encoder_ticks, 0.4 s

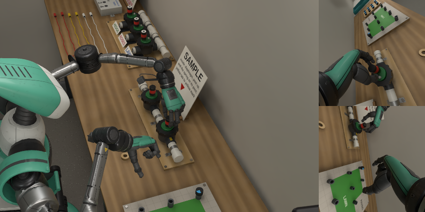R joints 116 76 -61 131 82 -87 5, 469 -250 246, 32 -38 -87, 77 64 0, 56, tips 15 -2 124, 15 95 125, 6 43 74, -10 40 66, -21 39 59. L joints 114 25 -84 66 115 -73 -40, 627 28 139, -1 2 -100, -18 98 2, 39, tips 15 -20 124, 24 -74 126, 6 -73 125, -10 -41 61, -22 -40 55. Torso joints 132. Base. Camera 230 -1069 1317, 22 69 -69, 96 -28 3
3373,2911,1352,3543,2985,1055,2108,56,15,-2,124,15,95,125,6,43,74,-10,40,66,-21,39,59,3341,2337,1090,2799,3359,1220,1596,39,15,-20,124,24,-74,126,6,-73,125,-10,-41,61,-22,-40,55,132,0,0,2048

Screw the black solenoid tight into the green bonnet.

3372,2911,1351,3544,2984,1056,2108,57,15,-2,124,15,95,125,6,44,73,-10,40,66,-21,39,59,3468,2410,928,3054,3074,1380,2349,39,15,-19,124,24,-74,126,6,-73,125,-10,-39,65,-21,-40,58,132,0,0,2048
